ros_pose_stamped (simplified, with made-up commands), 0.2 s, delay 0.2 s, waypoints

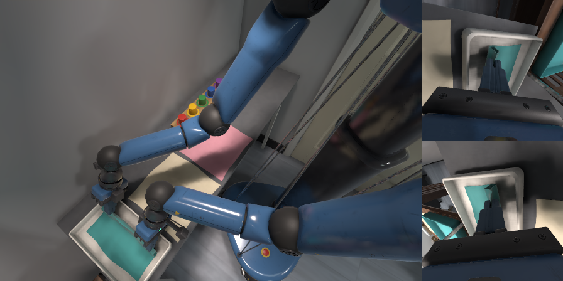R 662 -142 47, 40 29 -87, -71 -51 -49, 2. L 550 12 48, 40 28 -87, 71 51 49, 2. Base. Camera 392 158 748, -18 -53 -83, -94 33 -1
right_pose: {position: {x: 0.6616, y: -0.1418, z: 0.0475}, orientation: {x: -0.862, y: 0.440, z: -0.116, w: 0.225}}
right_gripper: {position: 0.0023}
left_pose: {position: {x: 0.5502, y: 0.0121, z: 0.0476}, orientation: {x: 0.442, y: 0.860, z: 0.225, w: 0.117}}
left_gripper: {position: 0.0025}
base: {forward: 0.0000, left: 0.0000, turn_left: 0.000}

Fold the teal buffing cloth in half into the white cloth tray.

right_pose: {position: {x: 0.6584, y: -0.1449, z: 0.0315}, orientation: {x: -0.863, y: 0.439, z: -0.115, w: 0.223}}
right_gripper: {position: 0.0011}
left_pose: {position: {x: 0.5458, y: 0.0115, z: 0.0296}, orientation: {x: 0.442, y: 0.861, z: 0.224, w: 0.117}}
left_gripper: {position: 0.0038}
